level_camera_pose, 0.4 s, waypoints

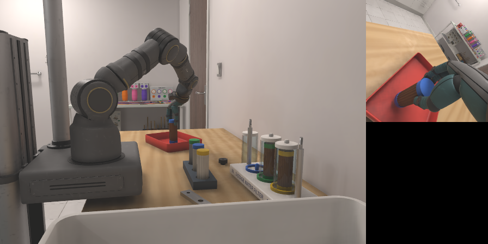R -43 211 1286, 0 100 0, -51 0 86, 28, tips 13 19 104, 20 59 106, 5 59 105. Base. Camera 328, 0 16 99, 100 0 0
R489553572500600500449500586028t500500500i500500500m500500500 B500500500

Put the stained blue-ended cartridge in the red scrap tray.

R489558572500600500449500586014t503532488i498482494m500484493
